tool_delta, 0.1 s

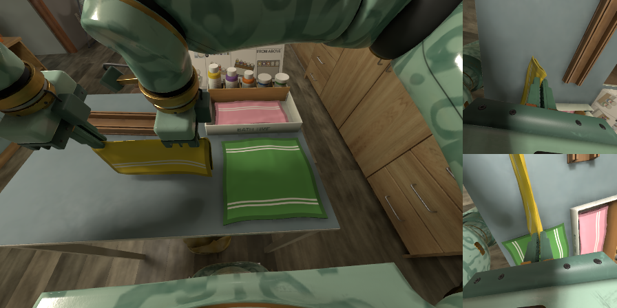R -77 256 216, -1 98 19, -3 -19 98, 4. L -272 255 212, -1 98 19, -4 -19 98, 4. Base. Head -4 55. Camera 410, 0 82 57, 100 0 0

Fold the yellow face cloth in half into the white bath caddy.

R500500500500500500498 L500500500500500500498 B500500500 E501500
